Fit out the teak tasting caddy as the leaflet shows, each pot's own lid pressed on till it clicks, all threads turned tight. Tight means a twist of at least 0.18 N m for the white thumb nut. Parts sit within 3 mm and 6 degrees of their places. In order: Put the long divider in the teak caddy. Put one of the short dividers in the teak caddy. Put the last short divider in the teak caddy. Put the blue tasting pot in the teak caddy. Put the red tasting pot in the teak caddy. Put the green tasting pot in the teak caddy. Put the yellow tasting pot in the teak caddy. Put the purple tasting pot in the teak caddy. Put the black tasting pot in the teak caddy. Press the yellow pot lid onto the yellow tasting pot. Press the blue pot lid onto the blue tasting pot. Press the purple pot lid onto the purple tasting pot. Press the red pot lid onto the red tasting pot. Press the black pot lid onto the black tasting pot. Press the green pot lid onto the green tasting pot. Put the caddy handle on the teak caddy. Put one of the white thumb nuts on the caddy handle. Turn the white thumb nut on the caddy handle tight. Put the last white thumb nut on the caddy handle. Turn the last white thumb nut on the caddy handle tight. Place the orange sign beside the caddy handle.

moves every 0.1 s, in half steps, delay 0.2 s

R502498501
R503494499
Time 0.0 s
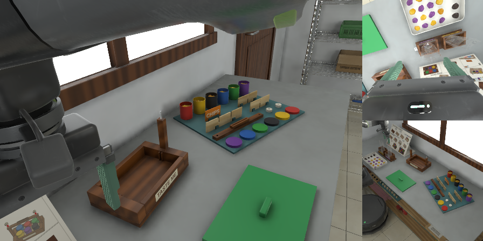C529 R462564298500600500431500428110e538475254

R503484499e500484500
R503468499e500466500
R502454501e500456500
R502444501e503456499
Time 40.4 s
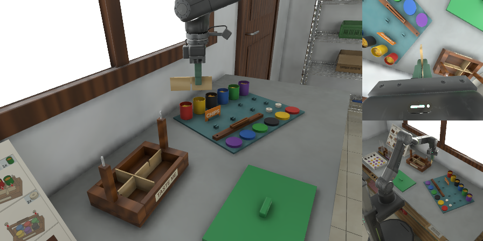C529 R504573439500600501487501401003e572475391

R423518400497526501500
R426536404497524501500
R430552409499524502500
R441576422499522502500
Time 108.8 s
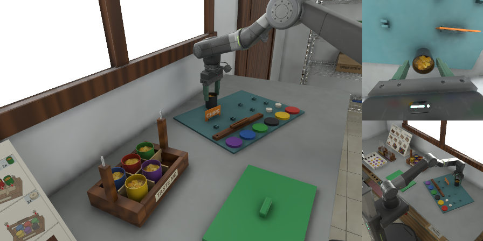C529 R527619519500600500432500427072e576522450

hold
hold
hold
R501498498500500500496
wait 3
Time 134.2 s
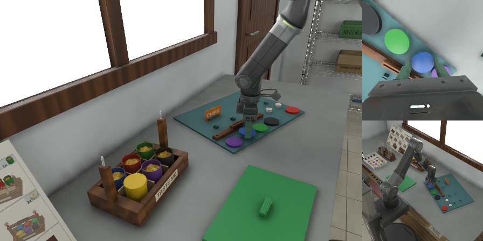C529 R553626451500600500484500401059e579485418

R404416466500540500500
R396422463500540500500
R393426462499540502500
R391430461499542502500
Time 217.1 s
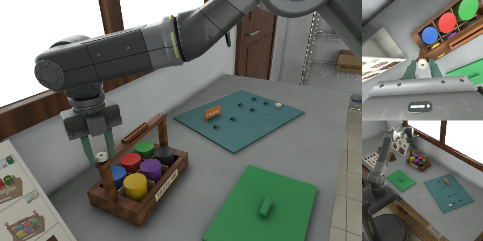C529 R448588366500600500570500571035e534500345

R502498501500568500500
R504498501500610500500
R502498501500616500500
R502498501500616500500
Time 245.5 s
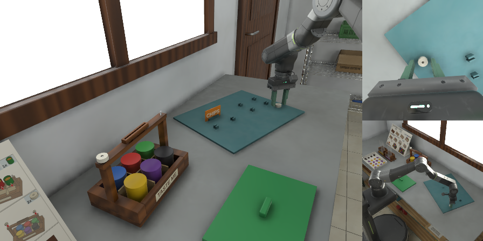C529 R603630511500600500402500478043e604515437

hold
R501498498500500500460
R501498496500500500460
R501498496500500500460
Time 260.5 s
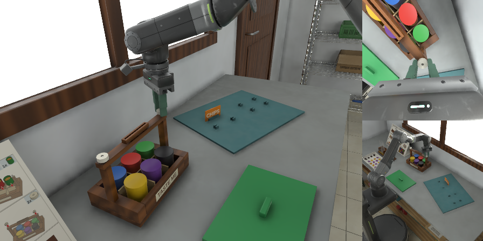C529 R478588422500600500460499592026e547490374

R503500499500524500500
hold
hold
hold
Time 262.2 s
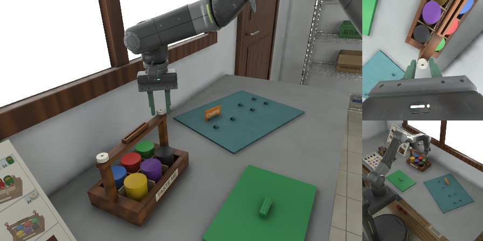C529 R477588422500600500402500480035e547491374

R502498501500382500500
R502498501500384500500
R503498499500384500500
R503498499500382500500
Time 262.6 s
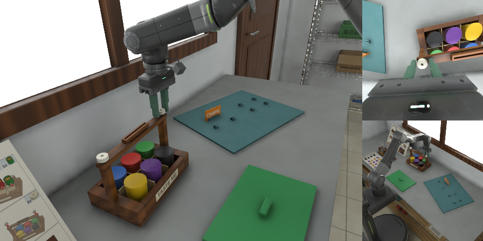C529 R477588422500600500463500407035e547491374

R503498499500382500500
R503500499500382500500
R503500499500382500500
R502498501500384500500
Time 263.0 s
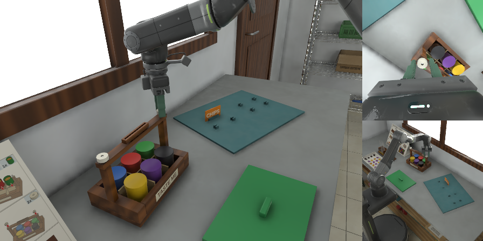C529 R478588422500600500547500412035e547491374

R502498501499384502500
R503498499499382502500
R503498499500382500500
R503498499502384501465
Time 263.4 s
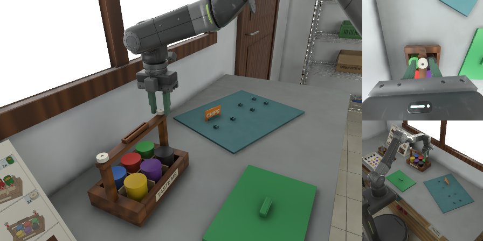C529 R478588422500600500598500480035e547491374

R502498501500384500500
R502498501500398500500
R500498500500480500500
R503498499500568500500
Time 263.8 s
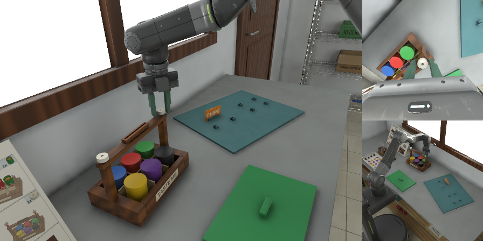C529 R478588422500600500579500561035e547491374

R503498499499608502500
R503498499500616500500
R503498499500618500500
R501498498502618501500
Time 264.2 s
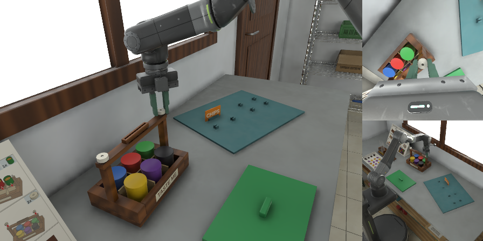C529 R478588422500600500595500530024e547491374

R501498498500618500500
R501498498500618500500
R501498498500616500500
R501498498500616500500
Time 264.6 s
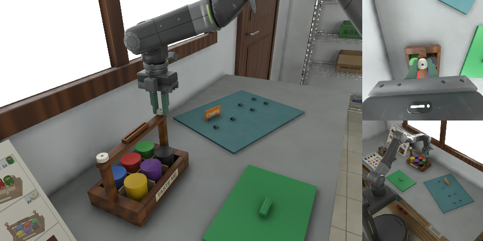C529 R478588422500600500584500445024e547491374

R501498498500618500500
R501498498500618500500
R501498498500618500500
R501498498500618500500
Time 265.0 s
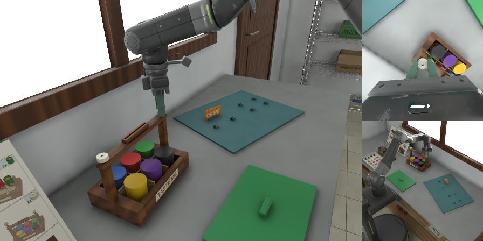C529 R478588422500600500501500400024e547491374

R501498498500618500500
R501498498500616500500
R501498498500616500500
R501498498500618500500
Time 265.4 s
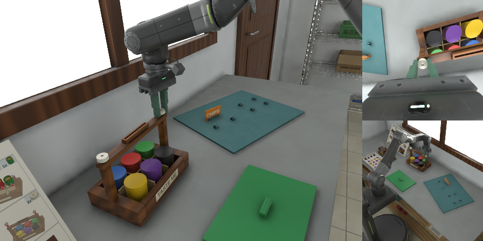C529 R478588422500600500431500428024e547491374

R503498499500618500500
R503498499500618500500
R501498498500618500500
R501498498500616500500
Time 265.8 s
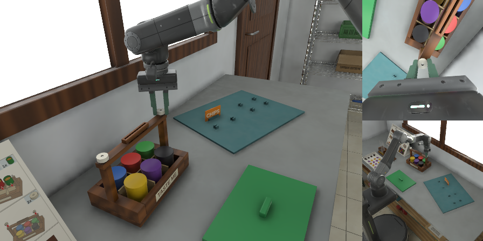C529 R478588422500600500401500517024e547491374

R501498498500616500500
R501498498500618500511
R503498499500618500500
R503498499500602500500
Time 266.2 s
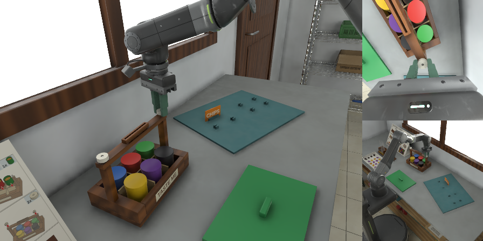C529 R478588422500600500450500587024e547491374

R503498499500520500500
R503498499500432500500
R503498499500390500500
R503498499500384500500
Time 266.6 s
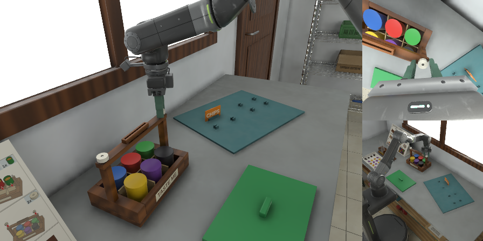C529 R478588422500600500486500599035e547491374

R502498501500384500500
R502498501500382500500
R502498501500382500500
R503498499500382500500
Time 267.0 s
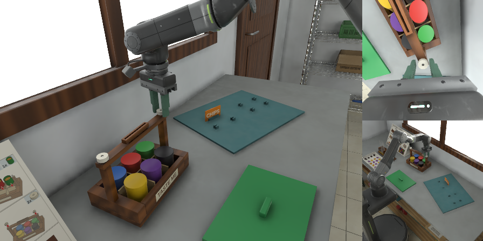C529 R478588422500600500422500563035e547491374

R503498499500382500500
R501498498500384500500
R501498498500384500500
R503500499500382500500
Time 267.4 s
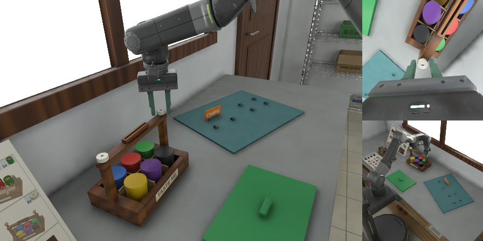C529 R478588422500600500402500480035e547490374

R502500501500382500500
R502498501500384500500
R502498501500384500500
R503498499500382500500
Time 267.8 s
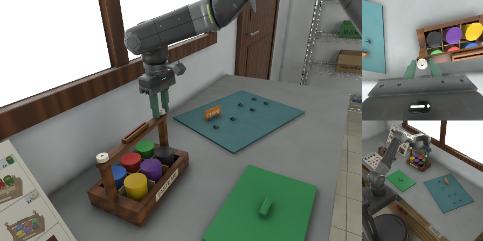C529 R477588422500600500463500407035e547491374

R503498499500382500500
R503498499500382500500
R502498501500382500500
R502498501500384500500
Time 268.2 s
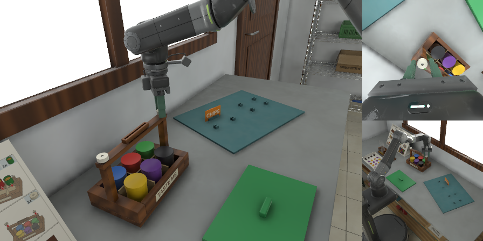C529 R478588422500600500547500412035e547491374

R503498499500384500500
R503498499500382500500
R503498499499382502500
R503498499499384502465
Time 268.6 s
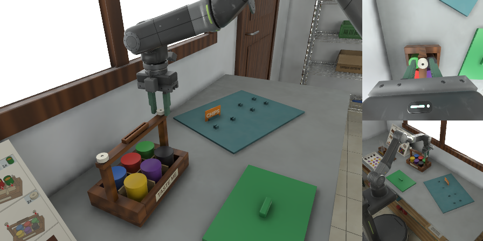C529 R478588422500600500598499480035e547491374

R503498499502384501500
R502498501502390501500
R502498501500430500500
hold
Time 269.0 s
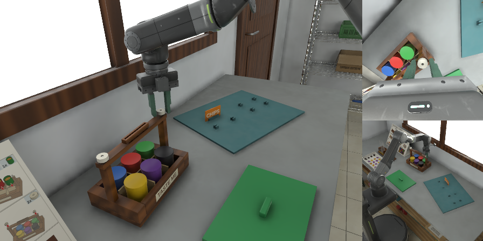C529 R478588422500600500579500562026e547491374

hold
hold
hold
hold
R501498498499548502500
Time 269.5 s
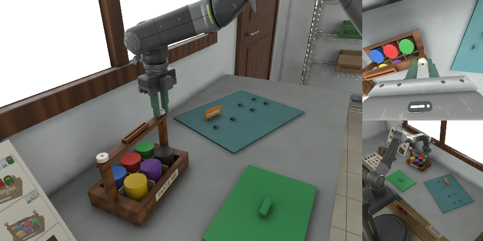C529 R478588422500600500564500576026e547491374

R501498498499596502500
R500498500499616502500
R500498500499618502500
R502498501499618502500
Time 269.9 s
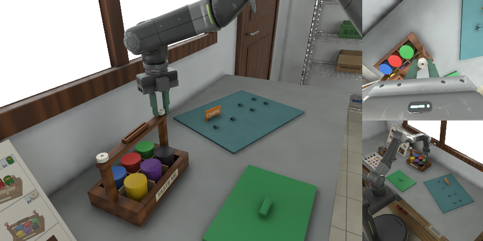C529 R478588422500600500592500540026e547491374

R502498501499616502500
R502498501500616500500
R503498499502618501500
R503498499502618501500
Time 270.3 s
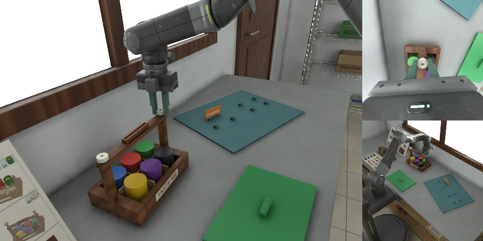C529 R477588422500600500584499446026e547491374

R503498499500618500500
R504498499500618500500
R504498499500618500500
R504498499500618500500
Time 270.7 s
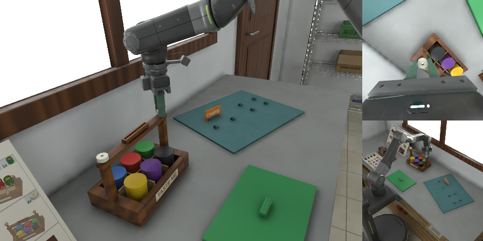C529 R477588422500600500512500401026e547491374

R503498497500616500500
R503498497500616500500
R503498497500618500500
R503498497500618500500
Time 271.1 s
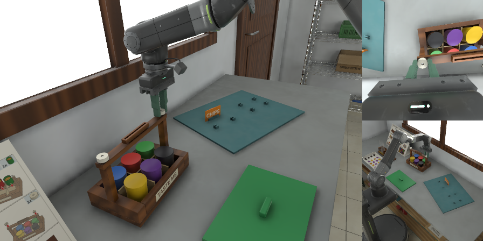C529 R477588422500600500440500420026e547491374

R503498497501618498500
R503498497501618498500
R501498496500616500500
R501498496500616500500
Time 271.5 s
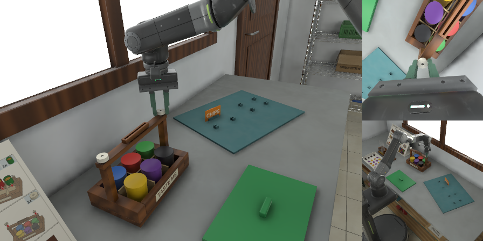C529 R478588422500600500400500496026e547491374

R501498496500618500500
R501498496500618500500
R501498496500616500510
R501498496498616499509
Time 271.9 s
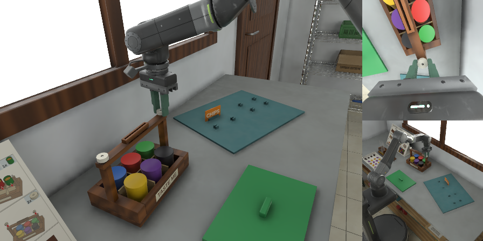C529 R478588422500600500433500574026e547490374

R499498497498602499500
R499498497500520500500
R499498497500432500500
R503500499500392500500
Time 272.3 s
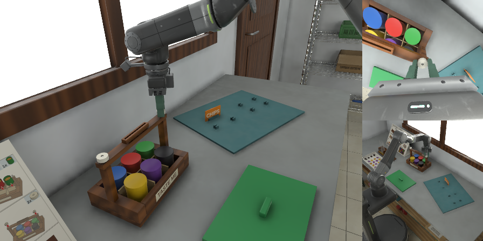C529 R478588422500600500494500600035e547491374

R503500499500384500500
R503498499500382500500
R503498499500382500500
R502498501500382500500
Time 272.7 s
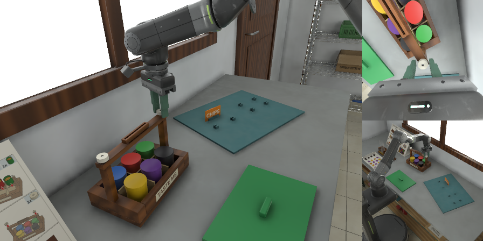C529 R478589421500600500429500571035e547491374

R502498501500382500500
R503498499500384500500
R503498499500384500500
R503498499500382500500
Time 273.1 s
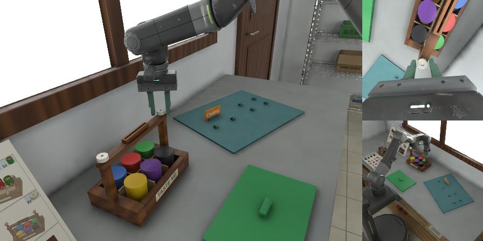C529 R478589422500600500400500491035e547491374

R502498501501382498500
R502498501501384498500
R503498499500384500500
R503498499500382500500
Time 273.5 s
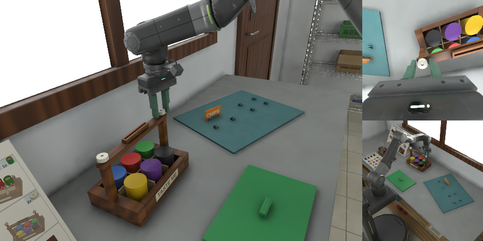C529 R478589422500600500443500418035e547491374

R503498499500382500500
R502500501500382500500
R502498501500382500500
R503498499500384500500
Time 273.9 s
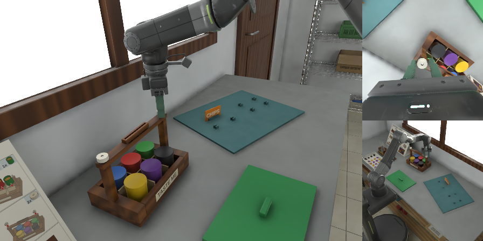C529 R478589422500600500538500407035e547491374

R503498499500384500500
R503498499500382500500
R502498501500382500500
R500498500500384500500
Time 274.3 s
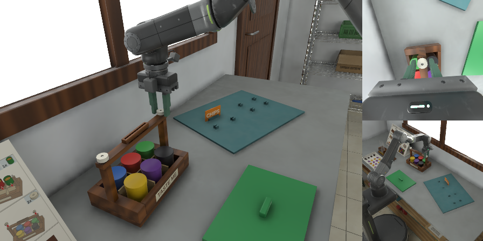C529 R478589422500600500591500459035e547491374

R501498498500384500485
R503498499500382500500
R503498499499390502500
R502498501499432502500
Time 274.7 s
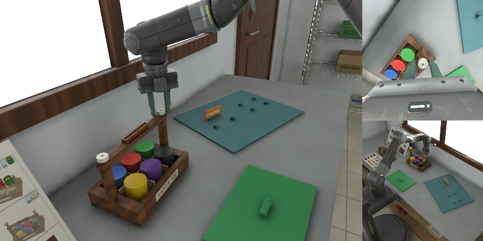C529 R477589422500600500590500544035e547491374

R503498499500476500500
R503498499500496500500
R503498499500500500493
hold
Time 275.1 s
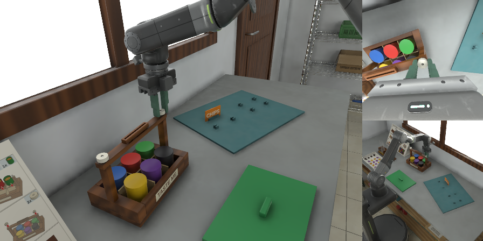C529 R478588422500600500564500577026e547491374

hold
R501498498500546500500
R501498498500590500500
R503498499500608500500
R503498499500610500500
R503498499500610500500
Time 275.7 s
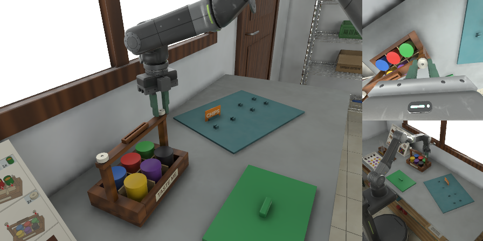C529 R478589422500600500590500543026e547491374

R503498499500604500500
R503498499500578500500
R503498499500552500500
R503498499500540500500
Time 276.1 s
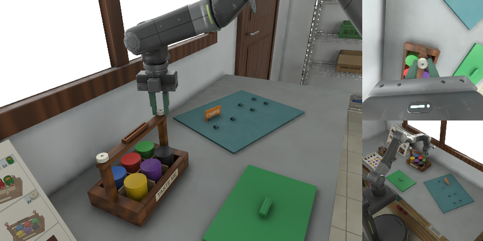C529 R477589422500600500594500467026e547491374

R503498499500536500500
R503498499500536500500
R503498499500536500500
R503498499500536500500
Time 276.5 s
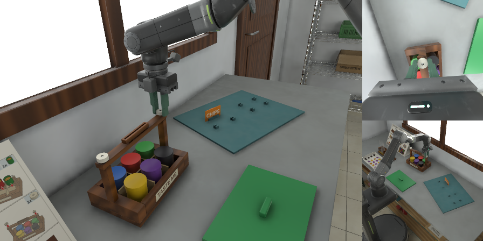C529 R477589422500600500580500440026e547491374

R504498499500536500500
R504498499500536500500
R504498499500536500500
R504498499500534500500
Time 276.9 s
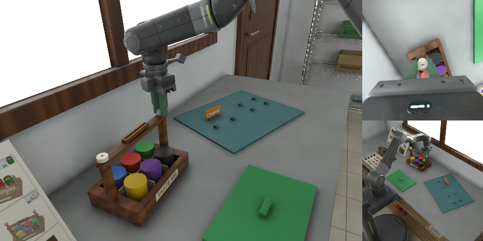C529 R477589422500600500561500421026e547491374

R503498499500540500500
R503498499500566500500
R503498499500594500500
R504500499500606500500
